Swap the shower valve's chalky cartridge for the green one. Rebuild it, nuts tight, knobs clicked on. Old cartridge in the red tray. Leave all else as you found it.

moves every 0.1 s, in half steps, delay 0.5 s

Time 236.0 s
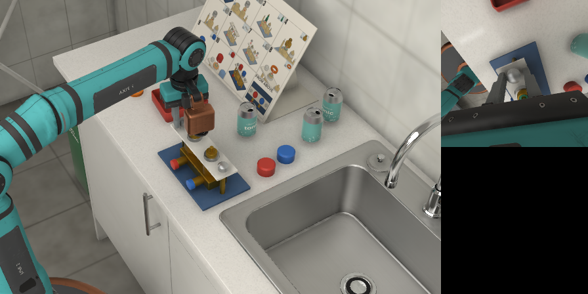C545 R483809583500600500584500555033

R498498498502362498500
R498498500502364498500
R497498497502364501500
R499496497500364500500
R499498499500364500500
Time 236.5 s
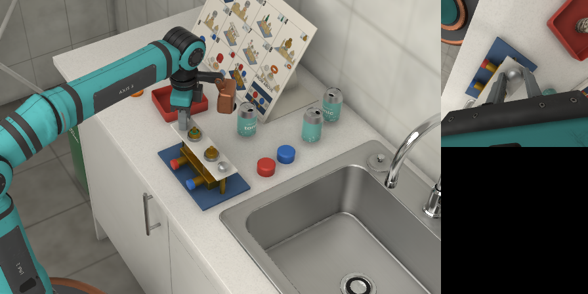C545 R483809583500600500494500600033

R499496498500364500500
R497498499500364500500
R500498498500372500500
R498498498500410500500
hold
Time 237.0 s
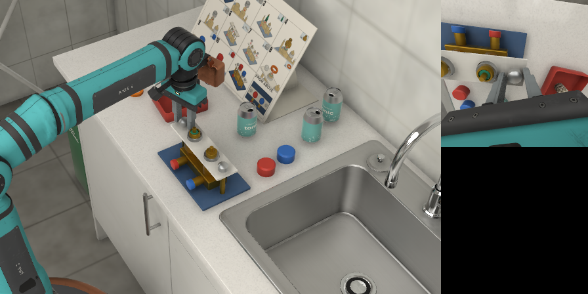C545 R483809583500600500411500545033

R498498499500488500500
R498498499500500500467
hold
hold
hold
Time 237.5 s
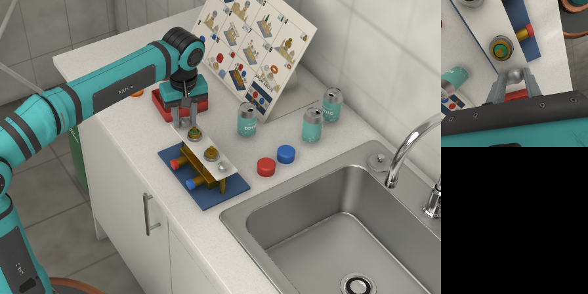C545 R483809583501600500410500457033

R501498498500508500500
R501498498500546500500
R501498498500590500500
R501498498500626500500
R500498498500636500500
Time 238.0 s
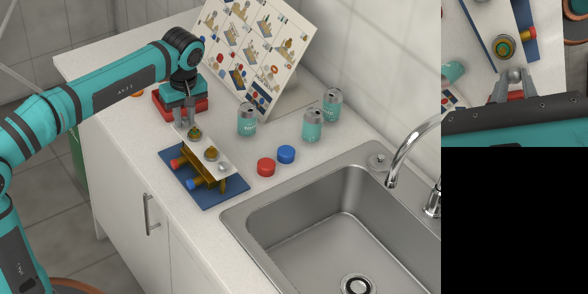C545 R483809583500600500410500456025

R500498498502638500500
R500498498502638500500
R499498498502638499500
R501498497500638500500
R501498499500638500500
